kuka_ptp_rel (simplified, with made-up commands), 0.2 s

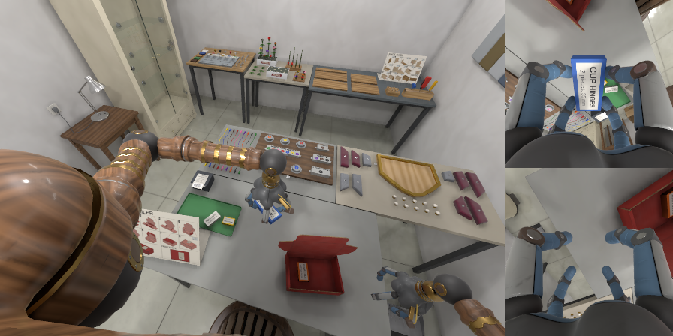R joints 100 60 -126 107 55 -65 -8, 423 -451 178, 4 13 -99, 86 49 10, 90, tips 0 -55 179, 54 0 178, 0 55 179, -54 0 179. L joints 47 69 -104 126 65 -92 93, 495 113 410, 0 1 -100, -98 -19 0, 77, tips 0 49 178, 49 -1 178, 2 -48 178, -48 1 178. Torso joints 711. Base. Camera 108 26 1131, 60 23 -77, 36 -93 0

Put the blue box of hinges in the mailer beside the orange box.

R: GRIP(89.8)
L: PTP_REL {A1 -6.81, A2 -0.34, A3 1.28, A4 -1.19, A5 0.41, A6 -0.53, A7 -0.35}
L: GRIP(61.8)
